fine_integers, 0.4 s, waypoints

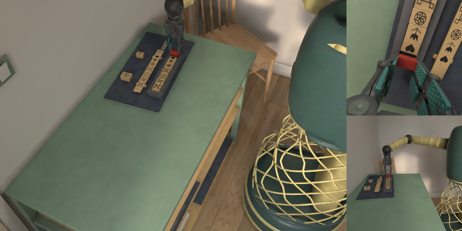R 754 -143 78, 0 0 -100, 100 1 0, 34. Camera 230 1181 1272, 25 -59 -77, -94 -35 -3
75382,-14287,7818,-22125,-22293,43,3408

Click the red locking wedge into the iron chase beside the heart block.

75388,-14085,7564,-22162,-22135,66,2619
